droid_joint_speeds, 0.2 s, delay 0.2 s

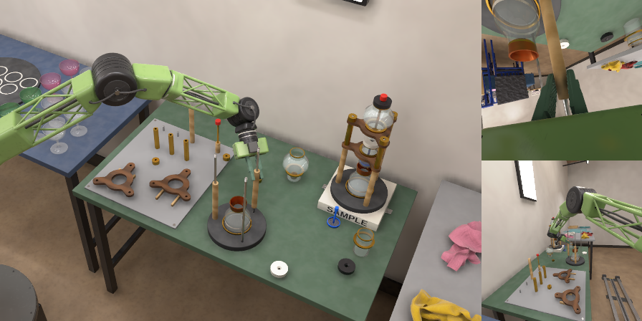R joints 16 60 63 -57 70 -63, 1002 -466 189, -21 -76 -61, 96 -27 0, 19. Torso joints 571. Base. Camera 195 -1518 1556, 41 59 -69, 84 -54 4

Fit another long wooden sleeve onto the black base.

[0.00, 0.03, 0.00, -0.01, -0.02, 0.03, 0.90, 0.000, 0.000, 0.000, 0.00]
